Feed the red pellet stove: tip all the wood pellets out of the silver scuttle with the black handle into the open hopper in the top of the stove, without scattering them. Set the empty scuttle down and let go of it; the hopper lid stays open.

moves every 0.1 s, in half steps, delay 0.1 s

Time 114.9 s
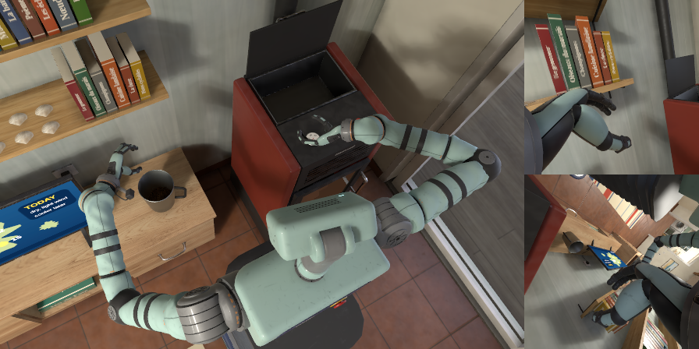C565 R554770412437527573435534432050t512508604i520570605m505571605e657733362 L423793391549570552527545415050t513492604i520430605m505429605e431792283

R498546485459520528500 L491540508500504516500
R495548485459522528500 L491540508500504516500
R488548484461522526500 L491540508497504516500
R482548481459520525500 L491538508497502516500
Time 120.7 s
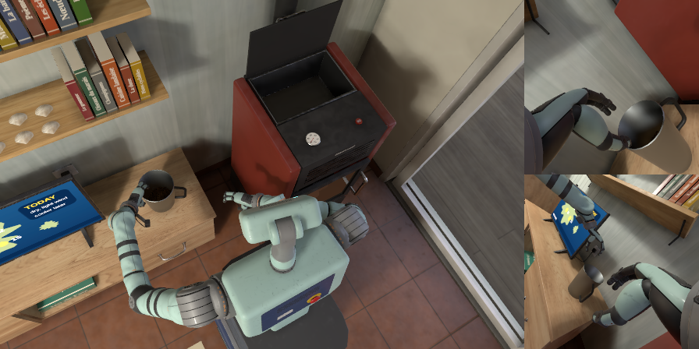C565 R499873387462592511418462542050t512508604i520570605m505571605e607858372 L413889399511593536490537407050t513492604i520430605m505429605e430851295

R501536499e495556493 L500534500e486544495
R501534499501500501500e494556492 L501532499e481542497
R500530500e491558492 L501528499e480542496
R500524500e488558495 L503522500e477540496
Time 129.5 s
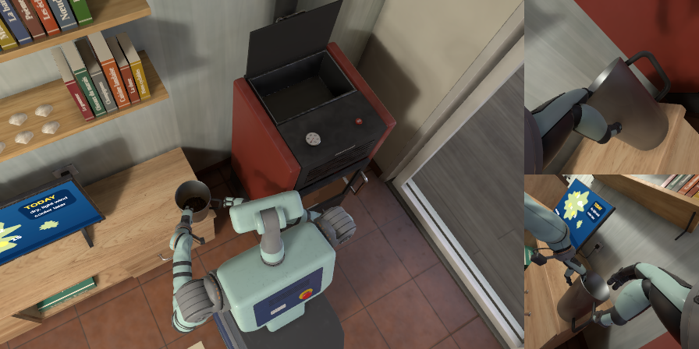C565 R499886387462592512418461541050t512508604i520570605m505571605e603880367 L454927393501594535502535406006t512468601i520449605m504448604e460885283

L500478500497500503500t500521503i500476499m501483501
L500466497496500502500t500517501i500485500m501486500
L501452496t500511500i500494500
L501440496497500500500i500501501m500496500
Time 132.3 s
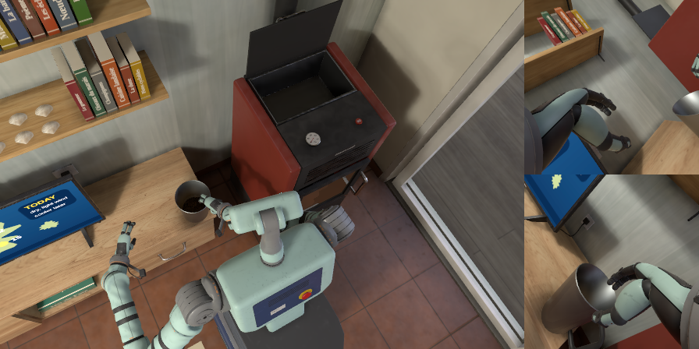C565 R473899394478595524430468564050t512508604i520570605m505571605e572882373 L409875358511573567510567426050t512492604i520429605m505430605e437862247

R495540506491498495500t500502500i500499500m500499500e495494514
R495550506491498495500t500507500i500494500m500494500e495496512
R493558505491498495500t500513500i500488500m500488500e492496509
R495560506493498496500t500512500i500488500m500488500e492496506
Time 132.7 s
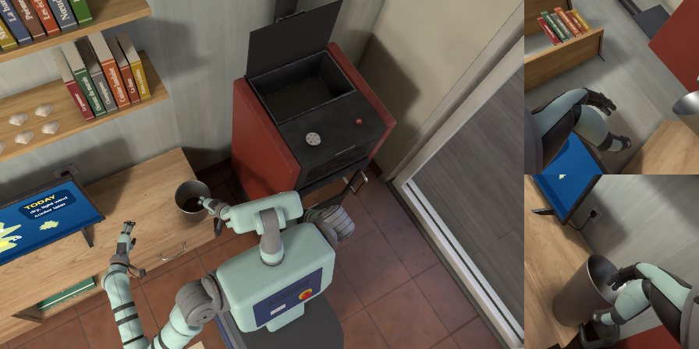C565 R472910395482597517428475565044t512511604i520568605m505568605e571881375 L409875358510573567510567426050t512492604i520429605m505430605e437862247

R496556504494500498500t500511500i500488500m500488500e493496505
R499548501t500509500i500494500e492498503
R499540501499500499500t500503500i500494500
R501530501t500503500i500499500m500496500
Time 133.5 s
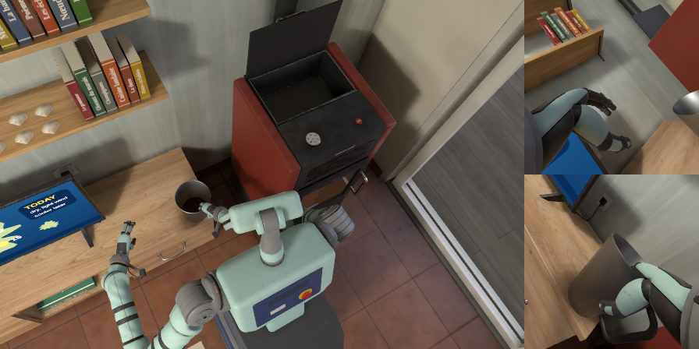C565 R470927396484598514427479565012t513528603i520554605m505552604e569881375 L409875358510573567510567426050t512492604i520429605m505430605e437862247

Rt503522490i498486495m499489495
Rt502518491i498487495m499491496
Rt501513493i498490496m500493497
Rt501515493i498487496m500491497
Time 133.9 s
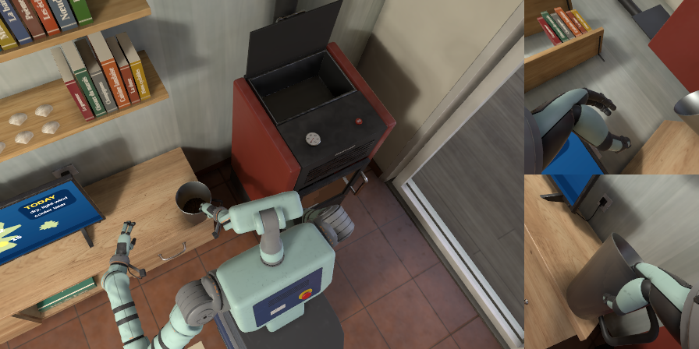C565 R470927396484598514427479565000t514538600i519549604m504547602e569881375 L409875358510573567510567426050t512492604i520429605m505430605e437862247

Ri498486495
Rt502517492m499490496
Rt502521488i498484493m499488494
Rt503525484i497482491m499486492
R503492500501500501500t504526483i496481491
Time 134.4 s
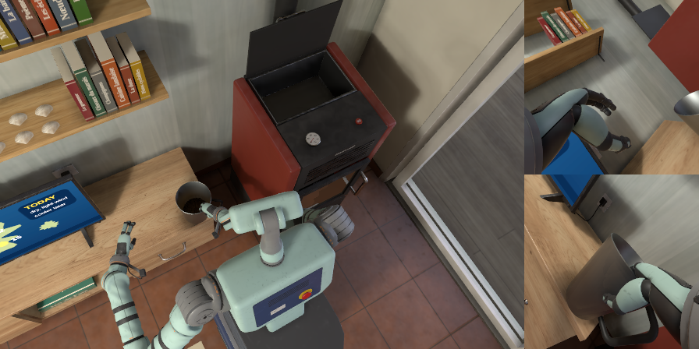C565 R470927396484598514427479565000t514538601i521548605m504546603e569881375 L409875358510573567510567426050t512492604i520429605m505430605e437862247

R503482500i495482491m500486491
R504468498503498503500t503525485i498482492m499486492
R507458495504498504500t503527483i498481491m498485492
R509448490505496507500t503528481
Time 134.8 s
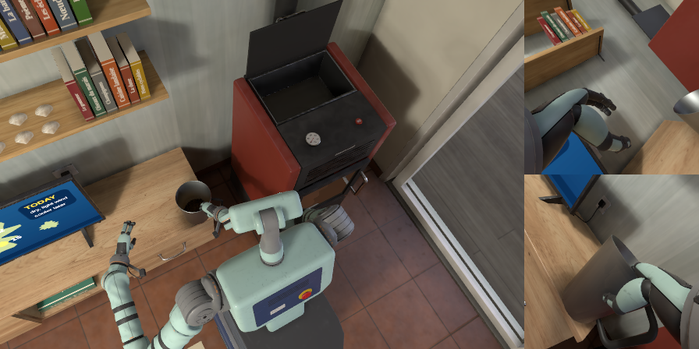C565 R471924396483597515427478565000t515537601i519547604m506545603e570881375 L409875358511573567510567426050t512492604i520429605m505430605e437862247

R516438485506492508500m498485491e526498513
R524434479508488509500t504529481i496484492m498484490e538496518
R531434474509484511500
R535436470506480511500
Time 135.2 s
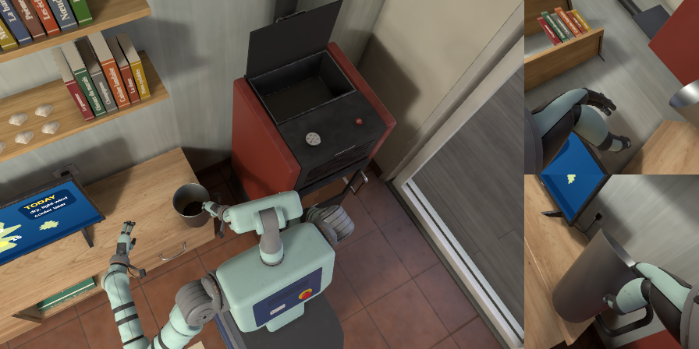C565 R474912393478596517425472559000t512537601i520545604m506546605e576881377 L409875358511573567510567426050t512492604i520429605m505430605e437862247

R536440468506480511500t507529481m499483489
R534446471506482511500
R531454474505484510500
R528462477503486508500e534484522
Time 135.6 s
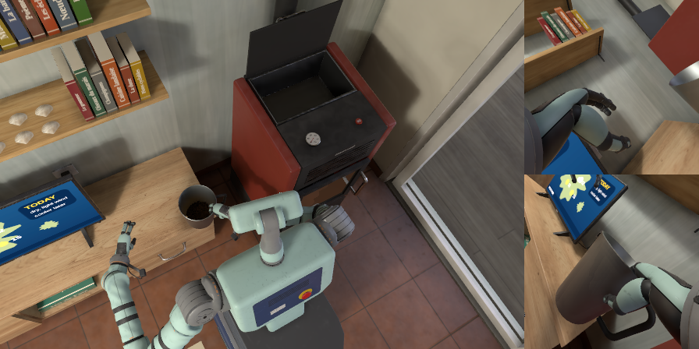C565 R481900387469593518419464547000t512537601i518545604m505546604e587880379 L409875358511573567510567426050t512492604i520429605m505430605e437862247

R523468480503488505500e527484521
R513478488502492504500
R507488495502496504500
hold
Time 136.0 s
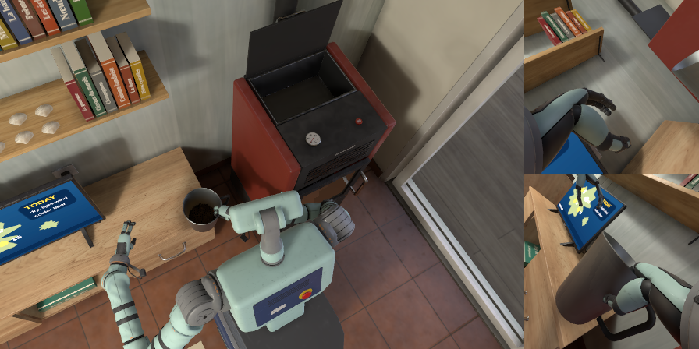C565 R485894383464592516417461539000t512537601i518545604m505546604e592877383 L409875358511573567510567426050t512492604i520429605m505430605e438862247

hold
hold
R501494499
hold
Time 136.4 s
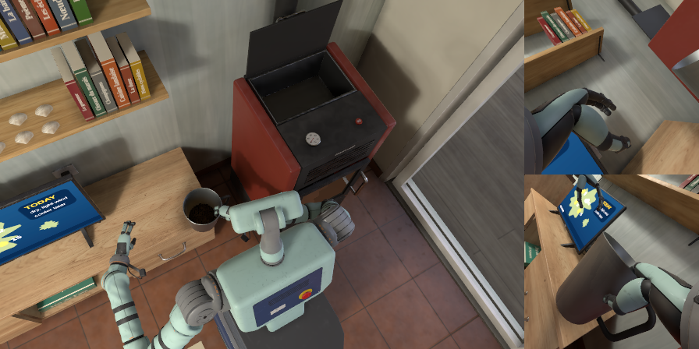C565 R486894383464592517416460538000t512537601i518546604m505546604e592877383 L409875358511573567510567426050t512492604i520429605m505430605e437862247

hold
hold
hold
Rm499483488
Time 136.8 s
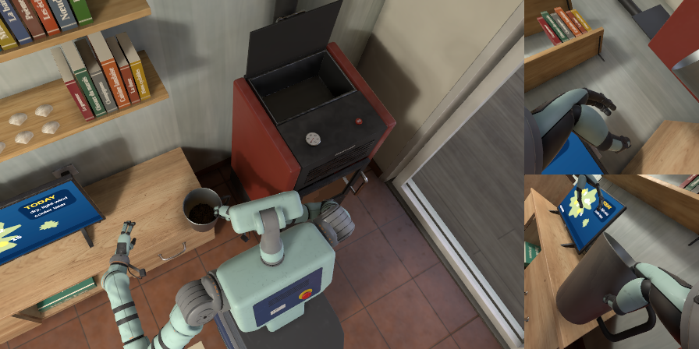C565 R485894383464592517417460538000t512537601i518546604m505546604e592877383 L409875358511573567510567426050t512492604i520429605m505430605e438862247

hold
hold
R503492500
R503484500e505500483 L501488499e500496503
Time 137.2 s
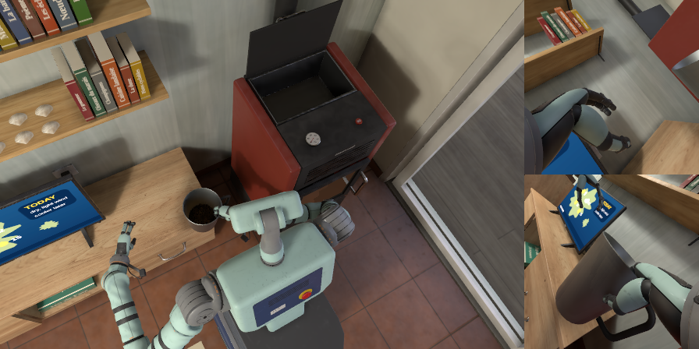C565 R485894383464592517416460538000t513537601i518545604m505546604e592877383 L409875358511573567510567426050t512492604i520429605m505430605e438862247

R503472500e505494464 L501474499e502486504
R503462497502500504500e506478460 L504462498e503472503
R503454497e506466460 L504454498e503462503
R503446500e502460462 L503448497501500501500e499456501
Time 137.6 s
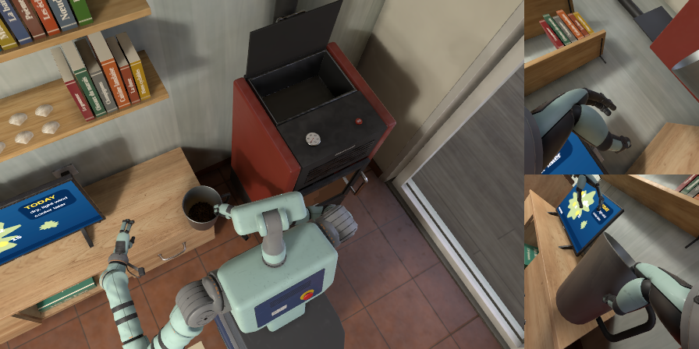C565 R485888383463591517417460538000t513537601i518545604m505546604e593875377 L409869358510573568510567426050t512492604i520429605m505430605e438859247

R503442500e499460467 L503446497e497454500
R501448499e501458474 L503452500e499458501
R503456500503500503500e503456479 L501458501e500460503
R503456500e503456481 L503458500e500460503
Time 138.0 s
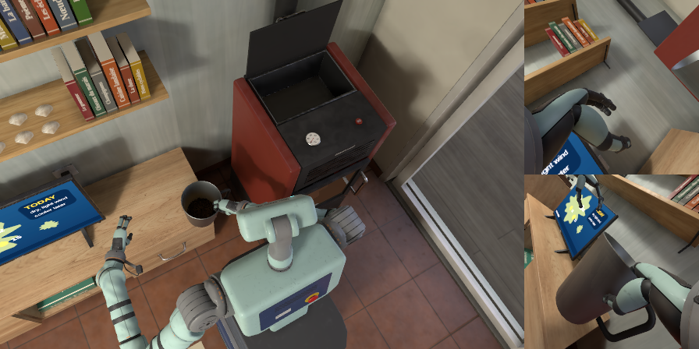C565 R485877383463591517417460538000t513537601i518545604m505546604e593866370 L409858358510573568510567427050t512492604i520429605m505430605e438849247

R503454497502500504500e502456483 L503456497e501460501
R503458497e502458483 L501458499e503462503
R503456500e500458484 L503458500e502462504
R503458500i499485493m498483488e500458484 L503462500e503462503
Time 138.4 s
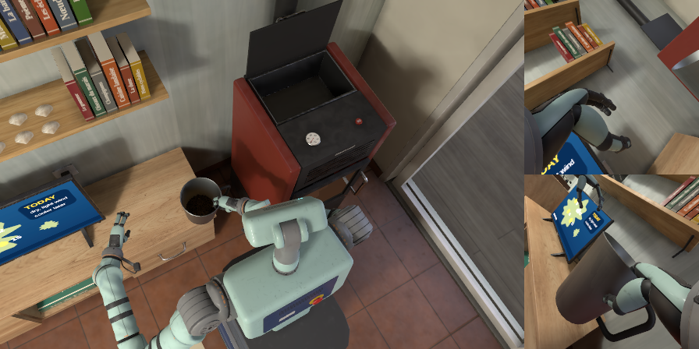C565 R485868383463591518417459537000t513537601i518545604m505546604e593856366 L409849358510573568510567427050t512492604i520429605m505430605e438840247

R504456498e500458484 L503460500e503460503
R504456498e499458486 L503458497e501460501
R504456498e499458486 L503460497e501460501
R504456498e499458486 L503458500e500460503
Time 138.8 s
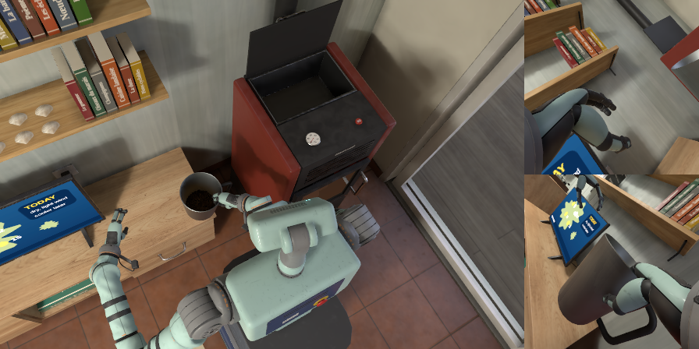C565 R485860383463591518417459537000t513537601i515546604m505545604e593847363 L409841358510573568510567427050t512492604i520429605m505430605e439832248

R501456499t505530480i501484492e498460485 L503458500499498499500e500460503
R501456499500500503500e496460486 L503460500e501462501
R504456498e498460485 L503460500e502462504
R504462498i499485493e497462482 L501464499e503462503
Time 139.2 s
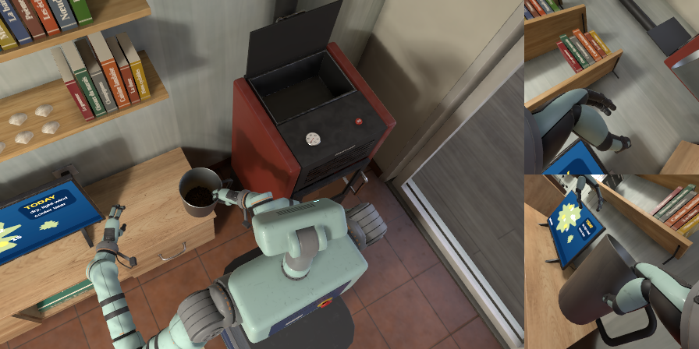C565 R485851383463591517417459538000t514537602i518546605m506545603e593838360 L409832358510573568511567426050t512492604i520429605m505430605e439823248

R504468498e499462480 L503470497e506466505
R504478498500500503500e497474482 L504480498e506478505
Ri502483491e496492486 L503492500
hold
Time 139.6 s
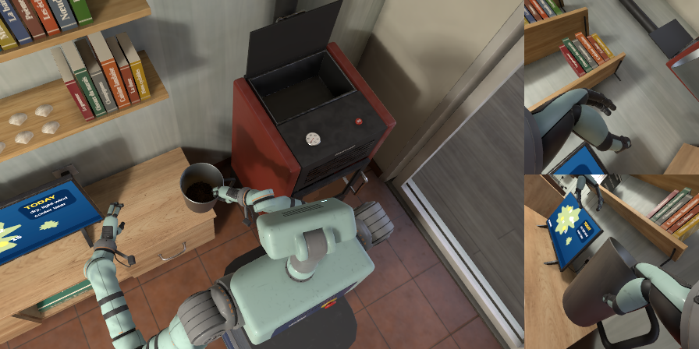C565 R485847383463591517417459538000t514537602i514546604m505544603e593830356 L409828358510573568511567426050t512492604i520429605m505430605e440816248

hold
Ri499485493
hold
R504490501t503530480i498487494
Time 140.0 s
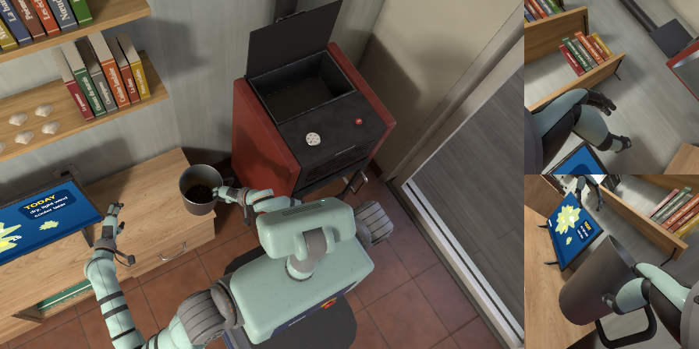C565 R485847383463591517417459538000t515536602i521545605m506544603e593830355 L409828358510573567511567426050t512492604i520429605m505430605e440816249

R509484508502494504500i495491496
R515476519502488504500i494493497m498482487
R520466529502482504500
R522454536502478504500t507530480i496491496
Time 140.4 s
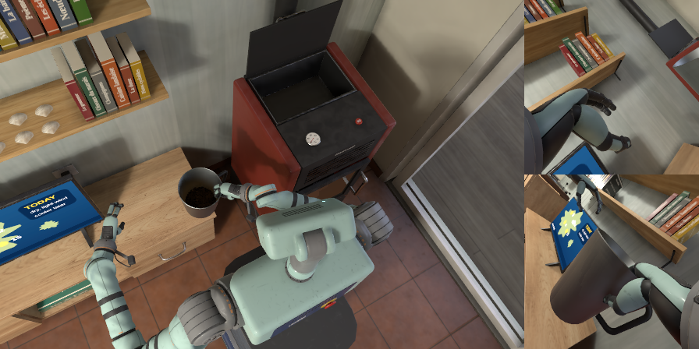C565 R487844386461591515415458532000t511537601i520545604m505546604e595828360 L409828358510573568511567426050t512492604i520429605m505430605e440816248

R525438541500474500500i497488494
R524424542498472496500e524414609
R524416542498472490500e515400604
R522410541498472487500e509390596
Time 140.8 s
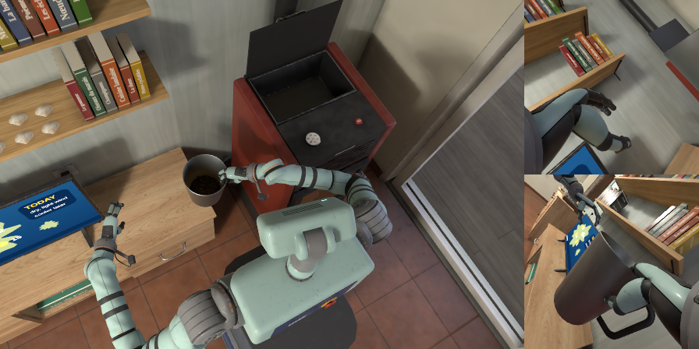C565 R492831394462592507409462515000t512537601i520545604m505546604e602814381 L409828358510573568511567426050t512492604i520429605m505430605e440816248

R522408538499474486500e502388582
R522408538500476484500e498394565
R522410538499476483500e492400551
R523410537500476482500e485408541
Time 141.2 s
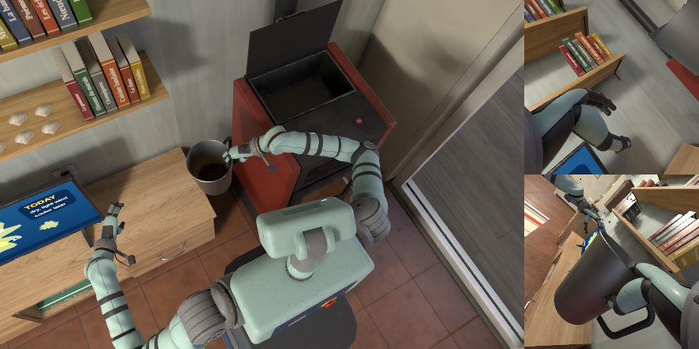C565 R497813403474597500403474497000t512537601i520545604m505546604e603791399 L409828358510573568511567426050t512492604i520429605m505430605e440816248

R526412537502478480500t508530479e483416531
R529414539503478479500e479422524
R532418542503478479500
R535424542506480478500
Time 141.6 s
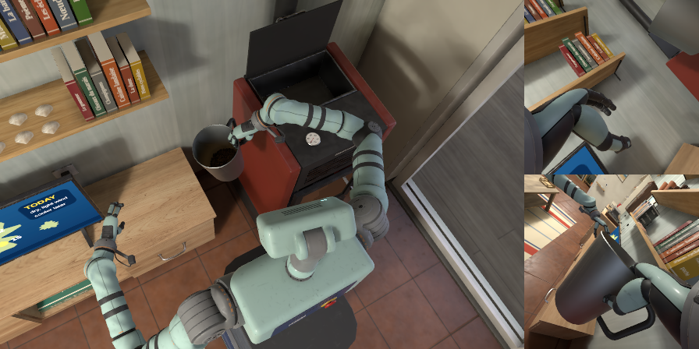C565 R503796412491600499403491479000t512537601i520545605m505546604e600772407 L409828358510573568511567426050t512492604i520429605m505430605e440816248

R538428544507480477500
R543432548507480477500
R547440552509482478500
R552448556510482477500
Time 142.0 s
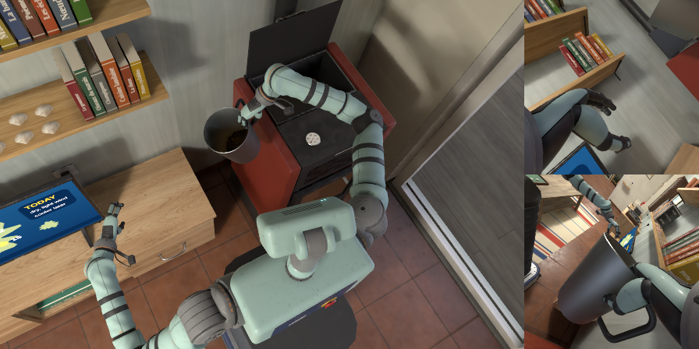C565 R512782422508600504407509465000t513537601i520546605m505546604e596757409 L409828358510573568511567426050t512492604i520429605m505430605e440816248

R557454559510484477500
R562462563511486478500
R564470567511486478500t507529480i496485493
R565478568513488477500
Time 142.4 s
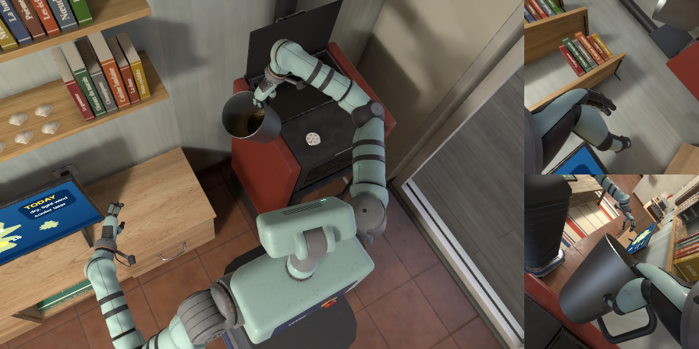C565 R525774436524596513415528455000t513537601i520547605m505546604e593747409 L409828358510573568511567426050t512492604i520429605m505430605e440816248

R565488568514490478500
R567494570514490478500i501483492
R567498570516492476500i502482491m499484489
R565502568518494476500
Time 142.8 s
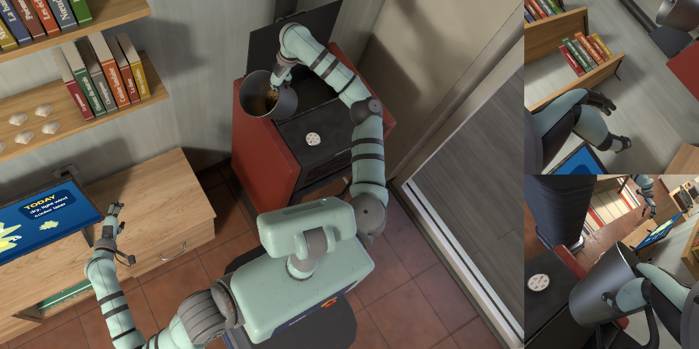C565 R539773453538589525425545452000t517538601i518548605m505543602e591743409 L409828358510573567511567426050t512492604i520429605m505430605e440816248

R562508566520496475500t501529480i496483492m499486490
R558510565518496473500
R555512562520498472500t501528481i496484493m498483489
R549514557522498472500
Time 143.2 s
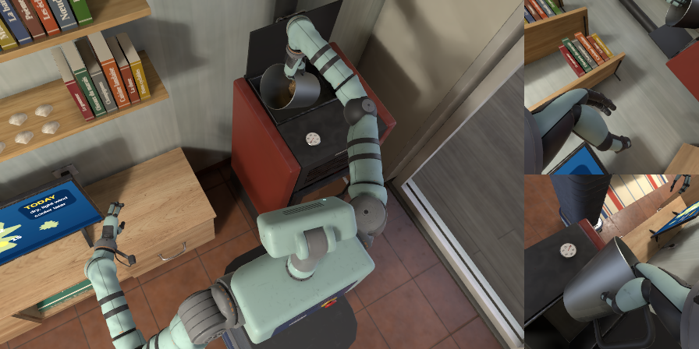C565 R553776468553577536437564457000t517538601i521547605m505545603e586744409 L409827358510573567511567426050t512492604i520429605m505430605e440816248

R544514553524498470500
R541514547524498467500
R534514540524498467500
R529512534525498469500
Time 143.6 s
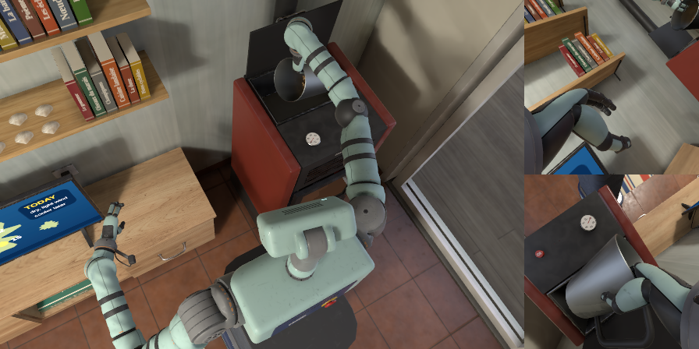C565 R563780481567557548453582468000t517538601i521548605m505545603e581746409 L409828358510573567511567426050t512492604i520429605m505430605e440816248

R524510530525498469500
R520508526524498467500
R515508519524498467500
R514506515525498469500
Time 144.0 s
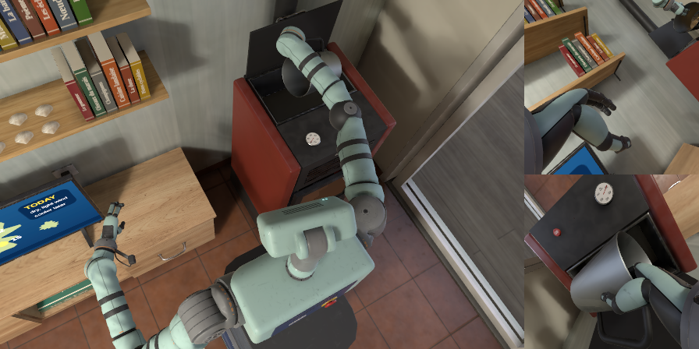C565 R567782488577531556474595482000t517537602i521548605m505545604e577750409 L409828358510573567511567426050t512492604i520429605m505430605e440816248

R509504511524498470500t500529480
R506502508521498470500
R504502504521498473500
R503500500520498475500
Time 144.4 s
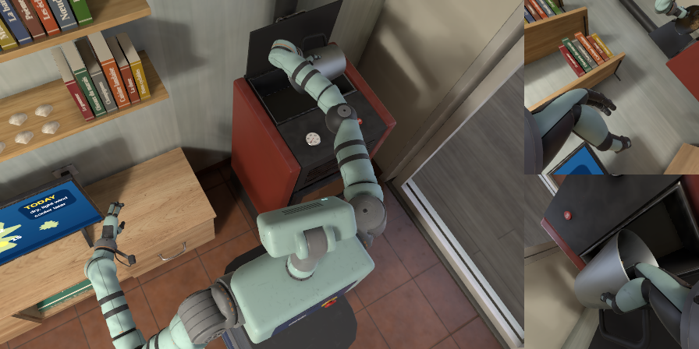C565 R569784492580505560496600498000t517537602i521548605m505545604e575754409 L409828358510573567511567426050t512492604i520429605m505430605e440816248

R501500499520498475500
R500498497518498476500
R498496496517498478500
R498496496519496479500
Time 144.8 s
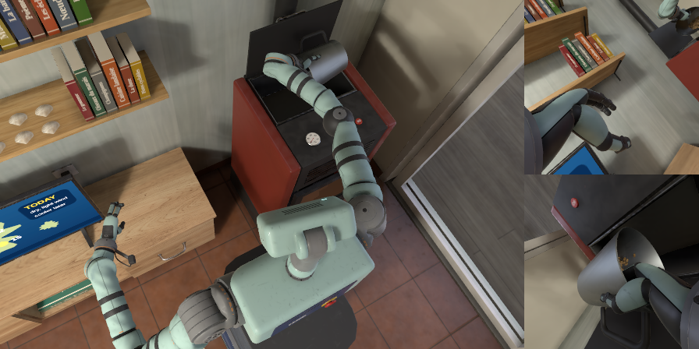C565 R569784492578483560513598511000t517536602i521547605m505545604e574758409 L409828358510573567511567426050t512492604i520429605m505430605e440816248

R497496495519496479500
R497496492517498478500
R497494492517498478500t499531479i496485492m498484489
R497494492519496479500
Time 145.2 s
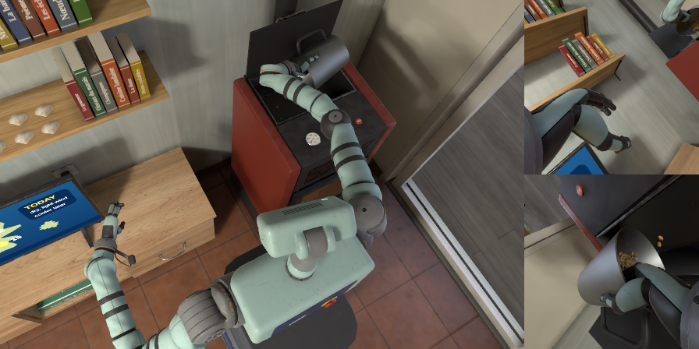C565 R567784492572463559528593524000t517536602i521547605m505545604e573761408 L409828358510573567511567426050t512492604i520429605m505430605e440816248

R494494489519496479500
R494492489519496479500e486512498
R494492489519496479500e486512495
R494490486520496478500e487516497
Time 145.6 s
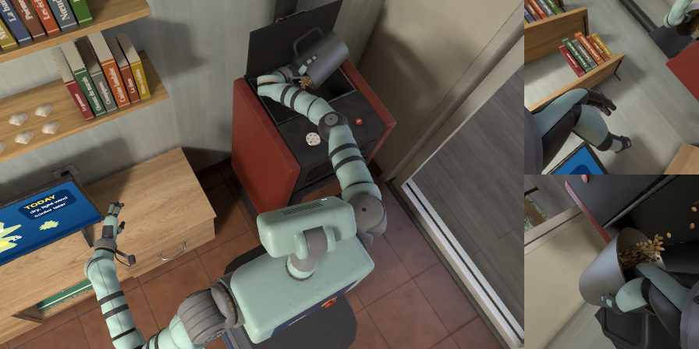C565 R565783490563445555541584537000t516536602i519548605m505545603e572764408 L409828358510573567511567426050t512492604i520429605m505430605e440816248

R494490486519496479500
R494492486516496482500
R495492488515498486500
R498494490512498489500
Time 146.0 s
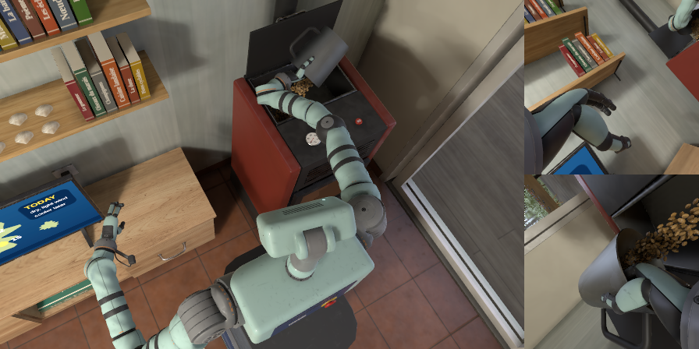C565 R563781488553431549551572547000t516536602i519547604m505544603e571767407 L409828358510573568511567426050t512492604i520429605m505430605e440816248

Rt498531479i498484493m498485490
R501494496503500497500
hold
Ri496487495m498485491
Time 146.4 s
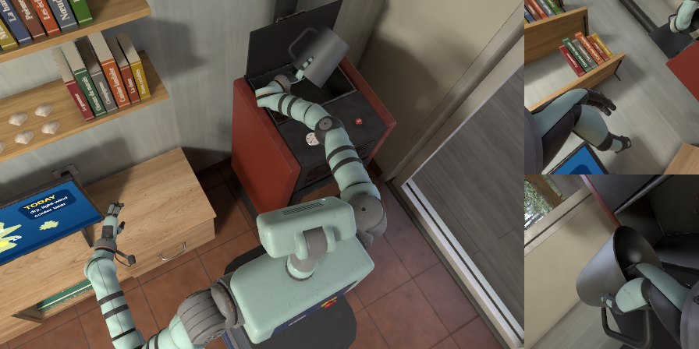C565 R562781487550427547553568550000t516535602i522546604m506545603e570768407 L409828358510573568511567426050t512492604i520429605m505430605e440816248

Rt499532478i495490496
hold
Ri496487494m498484490
Ri498485493
